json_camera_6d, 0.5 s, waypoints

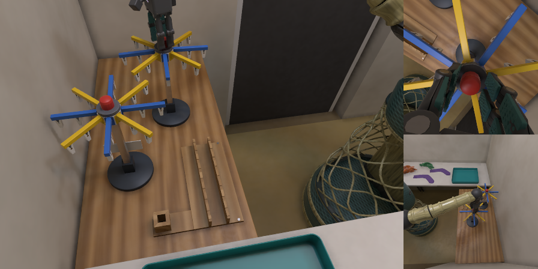R -121 -295 841, 1 65 76, -47 -67 58, 42. Base. Camera 1497, 0 -65 -76
{"arm": {"position": [-0.121, -0.295, 0.841], "rotation": [-0.884, 0.358, -0.300, -0.467, -0.669, 0.578], "gripper": 0.042}, "base": [0.000, 0.000, 0.000]}

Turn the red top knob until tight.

{"arm": {"position": [-0.121, -0.295, 0.841], "rotation": [-0.041, 0.759, -0.650, -0.999, -0.028, 0.030], "gripper": 0.042}, "base": [0.000, 0.000, 0.000]}
